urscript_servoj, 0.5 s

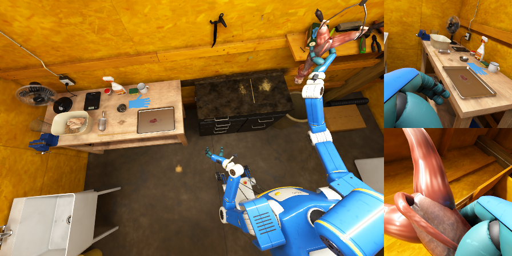R joints 61 29 -8 85 -34 -54 125, 789 -272 1643, 97 17 17, 10 -93 36, 29, tips 14 24 123, 22 68 124, 4 68 124. L joints -10 17 -12 140 -30 -85 109, 480 292 1181, 78 -12 -62, -15 -99 0, 89, tips 15 5 124, 21 -98 125, 4 -98 126. Torso joints 857. Base. Camera 333 424 2231, 31 -1 -95, -22 -97 -6
servoj([1.0569, 0.4990, -0.1454, 1.4869, -0.6021, -0.9338, 2.1807]) # right
rq_move(179) # right
set_thumb([0.014, 0.024, 0.123]) # right
set_index([0.022, 0.068, 0.124]) # right
set_middle([0.004, 0.068, 0.124]) # right
servoj([-0.1749, 0.3049, -0.2103, 2.4451, -0.5150, -1.4765, 1.9037]) # left
rq_move(19) # left
set_thumb([0.015, 0.005, 0.124]) # left
set_index([0.021, -0.098, 0.125]) # left
set_middle([0.004, -0.098, 0.126]) # left
set_torso([0.857])
set_base([0.000, 0.000, 0.0000])

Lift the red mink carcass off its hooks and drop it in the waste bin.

servoj([1.0959, 0.5071, -0.1326, 1.4578, -0.5572, -0.9424, 2.1435]) # right
rq_move(218) # right
set_thumb([0.017, 0.056, 0.112]) # right
set_index([0.020, 0.044, 0.116]) # right
set_middle([0.005, 0.058, 0.120]) # right
servoj([-0.1808, 0.3062, -0.2097, 2.4492, -0.5148, -1.4737, 1.9054]) # left
set_thumb([0.015, 0.006, 0.124]) # left
set_index([0.021, -0.099, 0.125]) # left
set_middle([0.004, -0.098, 0.125]) # left
